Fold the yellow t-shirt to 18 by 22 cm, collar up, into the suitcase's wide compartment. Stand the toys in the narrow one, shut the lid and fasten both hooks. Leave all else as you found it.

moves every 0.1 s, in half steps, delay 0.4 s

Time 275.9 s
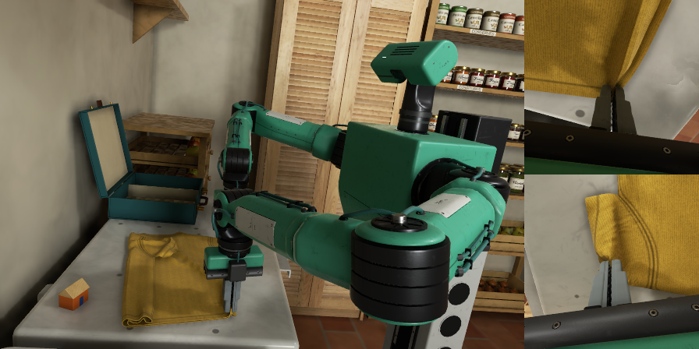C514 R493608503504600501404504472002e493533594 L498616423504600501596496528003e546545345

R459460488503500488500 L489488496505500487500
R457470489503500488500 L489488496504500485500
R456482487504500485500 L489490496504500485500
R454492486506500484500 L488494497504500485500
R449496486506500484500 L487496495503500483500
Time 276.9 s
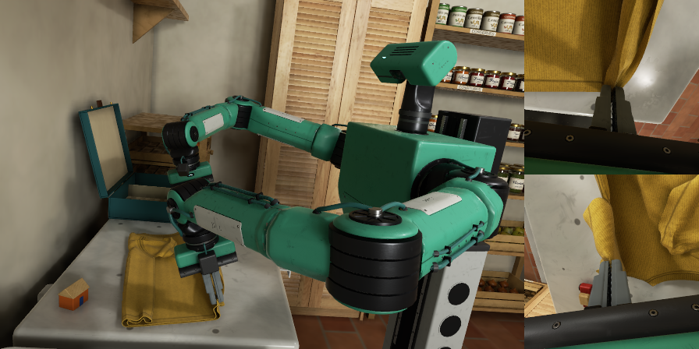C514 R468592496531595509409533474002e486528577 L491610420532594509591467526003e539546350

R457534489505500487500 L492506497503500488500
R460536490503500488500 L494508496503500488500
R464538490504500489500 L495508498503500488500e484508518
R470536492505500491500 L493506499504500489500
R475536494503500492500 L495506498502500490500
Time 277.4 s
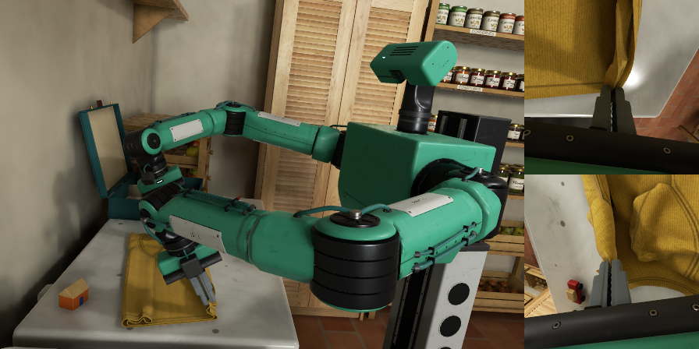C514 R455597492544589513414545475002e482532565 L488611420543589513586455525003e536548354

R480532494501500493500 L497508499501500493500
R485528496502500495500 L498508501501500493500
R490520498503500496500 L500504500
R495510498501500497500 L500502500501500497500
R500504500
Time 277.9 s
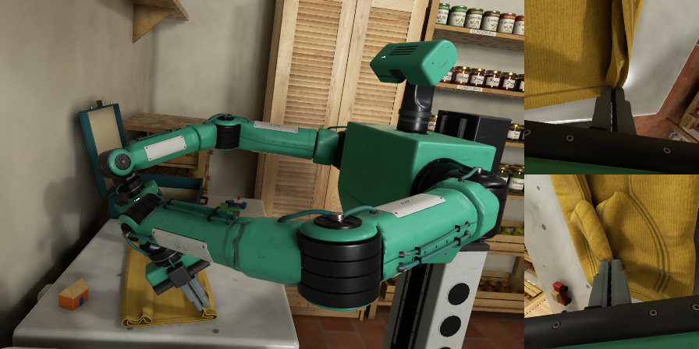C514 R446607489553584515420555477002e479542551 L486613419552584515581446523003e533550357

hold
hold
R503498501
hold
hold
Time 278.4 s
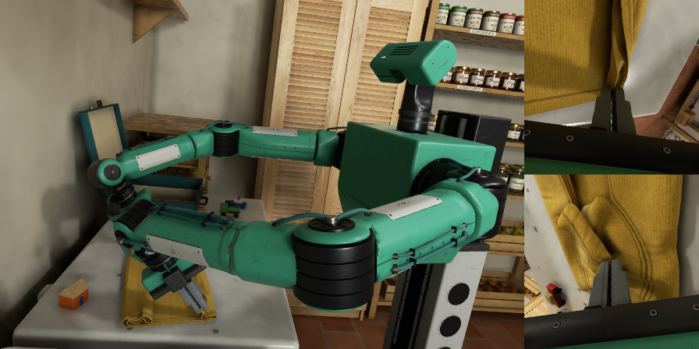C514 R443612489555582516421557477002e479546545 L485615419555582516579443523003e531552359

R500498500 L500498500
R495496498 L495496498
R492496497 L490496498
R492498497 L490496498
R493498499 L490496498
R495496498 L493496499
hold
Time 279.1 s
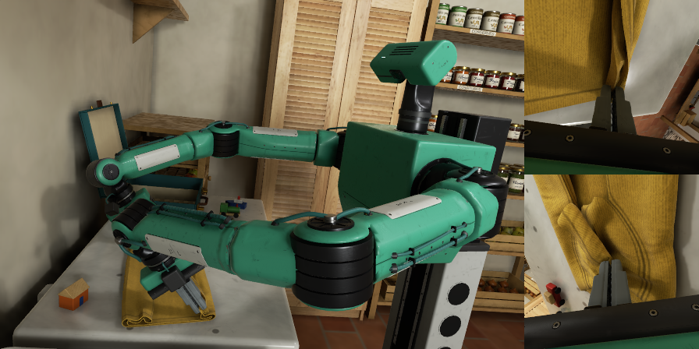C514 R442611488555582516421557477002e479547543 L484615418555582516579443523003e531552359

hold
hold
hold
R503498501500500500510 L501498502500498500510
R503498501499500498521 L500498500500498500518
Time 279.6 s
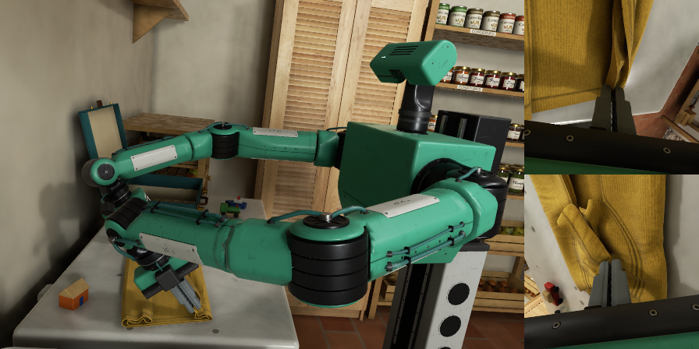C514 R440611487555582516421557477002e479547540 L482614418555582516579443523003e530552361

R503496501 L502496499
R504496503500498500509 L503496501502500499509
hold
hold
hold
hold
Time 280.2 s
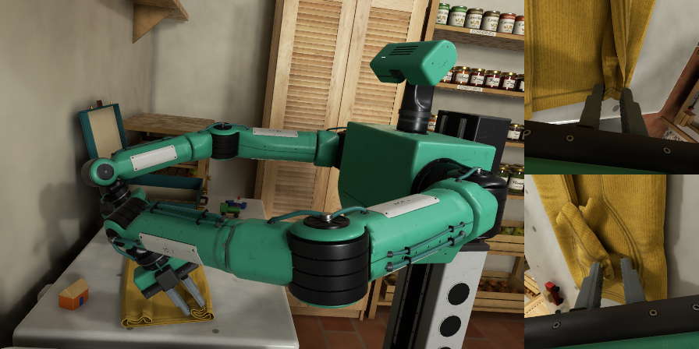C514 R440611487556582516422558477031e479547540 L482614418555582516579443523030e530552361

R481494498498502505500e500496471 L486494498499500503500
R461488492496502511500 L468488493496500506500
R457482485494498516500 L464484490494498511500
R464480479493494519500 L473480489493496514500
R476470472490488525500 L484474490489490519500
R489466468485484529500 L494472492486484522500e511468481
R495462465485482529500 L497468495485482525500e515466480
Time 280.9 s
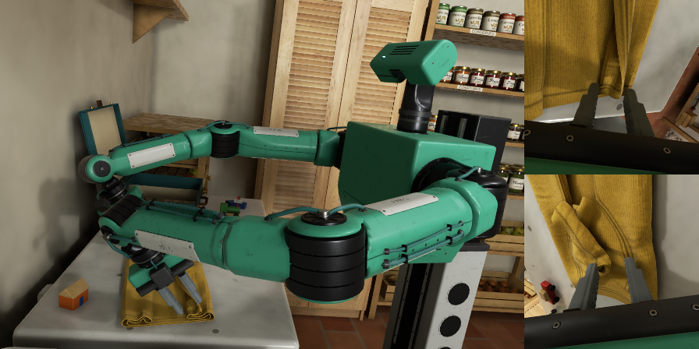C514 R434609486551585514419553476032e479545535 L477612417553584515580445524030e529550363

R496460462484482527500 L498466496487482524500e516466482
R497464466486484522500e502470508 L500470496489484519500e513472485
R499472474492488515500 L501476497491488513500
R500482487495494509500 L500486500494494507500
hold
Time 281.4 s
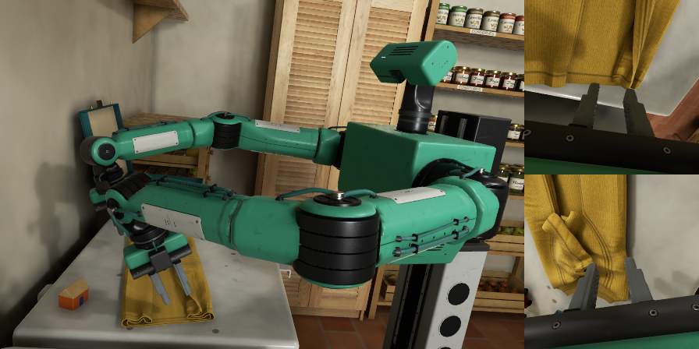C514 R429602478530595510413531462032e479538539 L473606414536593511585463538030e532543358

hold
hold
hold
hold
hold
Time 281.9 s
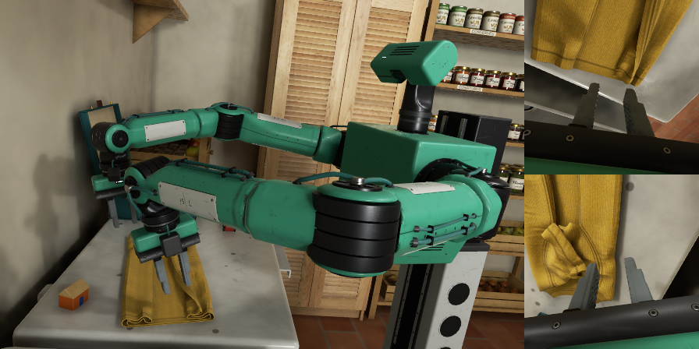C514 R428596472517598505414517452032e479532541 L473601414525597507584475548030e534538355

L503498501
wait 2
R505498496499496503500 L505498502501496502500
R507500488499490503500 L508498503499492503500
R511498477499484503500 L511498504497484504500
R513498467497478504500 L513498505495478504500
R518500458495472504500 L516500506494472507500
